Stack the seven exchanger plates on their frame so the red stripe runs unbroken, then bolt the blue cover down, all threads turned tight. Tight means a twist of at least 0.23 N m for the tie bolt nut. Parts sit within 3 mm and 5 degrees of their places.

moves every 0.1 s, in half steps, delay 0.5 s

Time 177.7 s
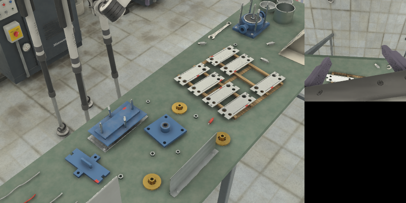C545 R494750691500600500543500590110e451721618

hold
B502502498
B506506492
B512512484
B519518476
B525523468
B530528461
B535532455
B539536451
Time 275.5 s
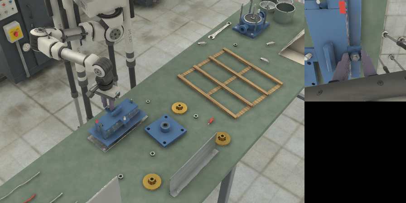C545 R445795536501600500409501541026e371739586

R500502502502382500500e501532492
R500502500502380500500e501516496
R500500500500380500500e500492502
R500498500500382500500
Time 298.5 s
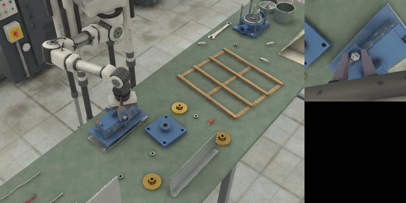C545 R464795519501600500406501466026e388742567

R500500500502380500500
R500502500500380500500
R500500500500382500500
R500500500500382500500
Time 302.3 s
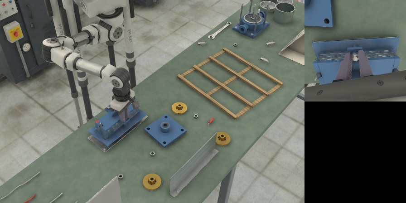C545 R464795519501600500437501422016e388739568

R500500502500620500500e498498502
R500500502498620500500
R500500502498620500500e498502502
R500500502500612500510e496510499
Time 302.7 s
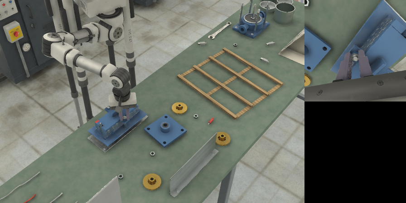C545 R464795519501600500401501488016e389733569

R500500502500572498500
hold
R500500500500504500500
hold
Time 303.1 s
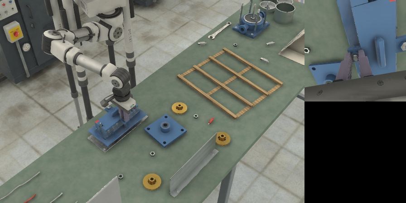C545 R464795519501600500435501576016e390730570

R500500500
R500500500500492500500
R500498500500452500500
R500500500500408500500
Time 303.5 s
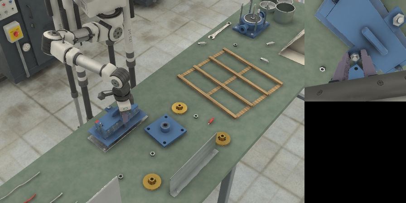C545 R464795519501600500472500596026e390731570

R500502500500386500500e493534493
R502500500500382500500
R502500500500380500500
R500500500500380500500
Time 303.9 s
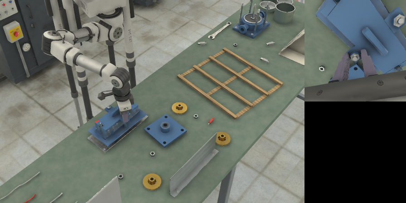C545 R464795519501600500467500594026e390731570

R500500500500380502500
R500500500500382502500e499526494
R500500500500382500500
R500502500500380500500
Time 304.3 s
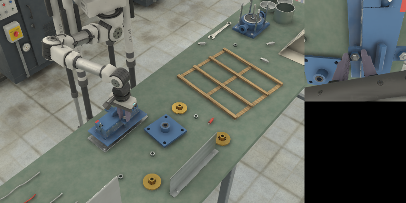C545 R464795519501600500409501541026e389737568

R500500500500380500500
R500500500500382500500
R500500500500382500500e501522496
R500500500500380502500
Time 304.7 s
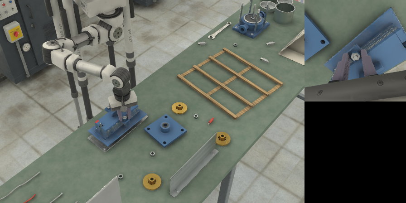C545 R464795519501600500410501457026e388742567

R500500500500380502500
R500500500500382500500
R500502500502382500500
R500502500502380500500e503522494
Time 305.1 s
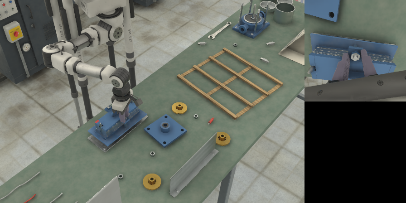C545 R464795519501600500464500407026e388746567

R500500500500380500500e502502498
R500500500500380500500e497484504
R500500502500380502500
R500498500500382500500
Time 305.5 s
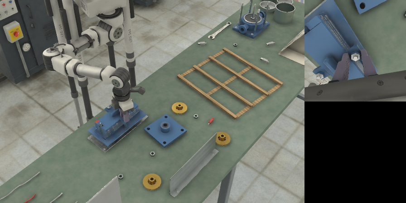C545 R464795519501600500557499418026e388750566

R500500500500382500500
R500500500500388500474
R500500500500424500500
R500500500500466500500
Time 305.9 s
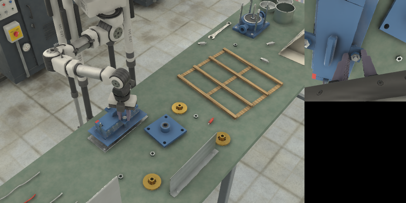C545 R464795519501600500598499480026e388750566

R500500500500490500500
hold
hold
hold
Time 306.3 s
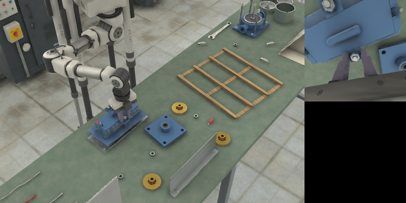C545 R464795519501600500580499560026e388752566

hold
R502500500500550500500
R502500500500598500500
R500500500500618500500
R500500500500620500500
R500500500500620500500
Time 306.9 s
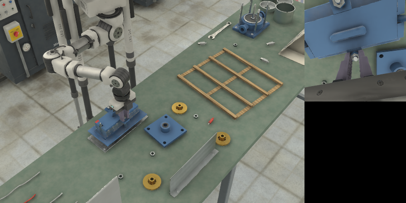C545 R464795519501600500569499572016e388752565

R500500500500620500500
R500500500500620500500
R500500500500620500500
R500500500500620500500
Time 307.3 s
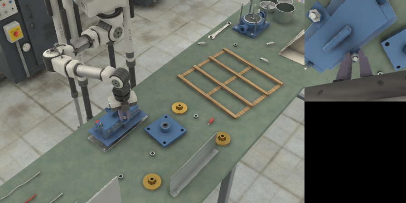C545 R464795519501600500597499525016e388750566

R498500500498620500500
R498500500498620500500
R498500500498620500500
R498500502498620500500
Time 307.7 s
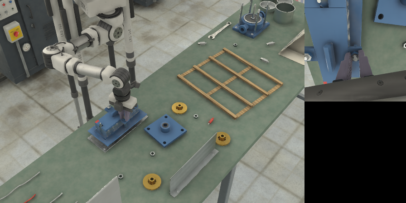C545 R464795519501600500581499442016e388747566

R498500502498620500500
R498500502500620500500
R498500502500620500500
R498500502500620500500
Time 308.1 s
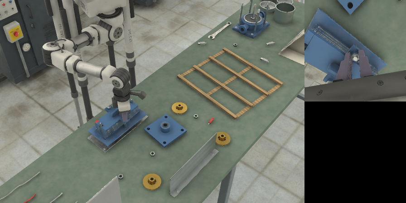C545 R464795519501600500508500400016e388743567

R498500502500620500500
R498500502500620500500
R500500502500620500500e503478507
R500500502500620500500e500496502
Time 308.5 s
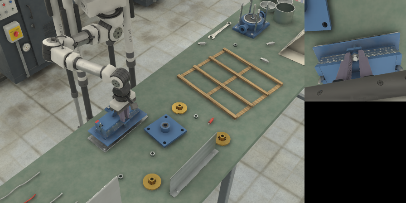C545 R464795519501600500429501430016e389738568

R500500502500620500500
R500500502498620500500e496504501
R500500502498612500510e496508499
R500500502500572498500
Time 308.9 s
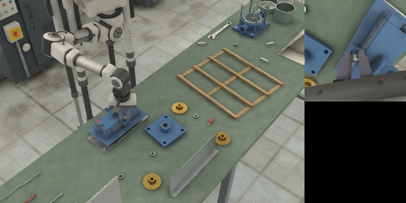C545 R464795519501600500400501510016e390732569

hold
R500500500500504500500
hold
hold
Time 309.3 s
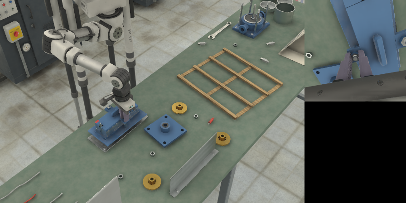C545 R464795519501600500444500583016e390730570

R500500500500492500500
R500498500500452500500
R500500500500408500500
R500502500500386500500
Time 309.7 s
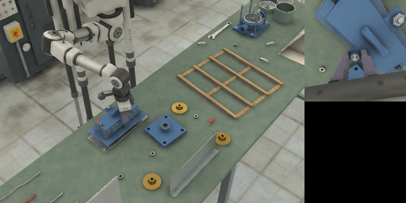C545 R464795519501600500473500596026e390731570

R502500500500382500500e493536493
R502500500500380500500
R500500500500380500500
R500500500500380502500
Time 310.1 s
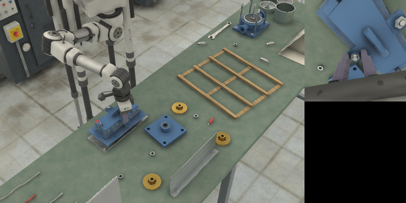C545 R464795519501600500460500591026e390732569

R500500502500382502500
R500500500500382500500
R500502500500380500500
R500502500500380500500e501526494
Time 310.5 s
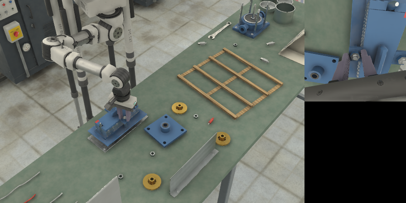C545 R464795519501600500405501530026e388738568

R500500500500380500500
R500500500500382500500
R500500500500382502500
R500500500500380502500
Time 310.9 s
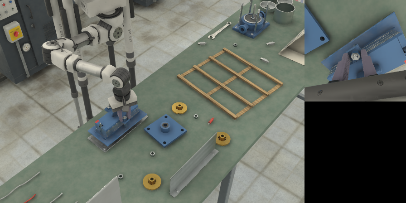C545 R464795519501600500415501447026e388742567

R500500500500380500500e501524496
R500500500502382500500
R500502502502382500500
R500500500500380500500
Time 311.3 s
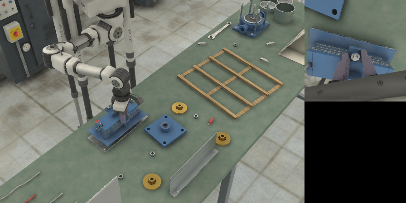C545 R464795519501600500475500403026e388747566

R500500500500380500500e502492500
R500500500500380502500e500484502
R500500500500382502500
R500500500500382500500
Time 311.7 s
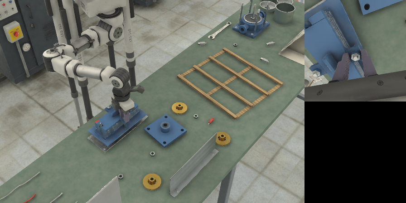C545 R464795519501600500566499425026e388751566

R500500500500388500474
R500500500500424500500
R500500500500466500500
R500500500500490500500
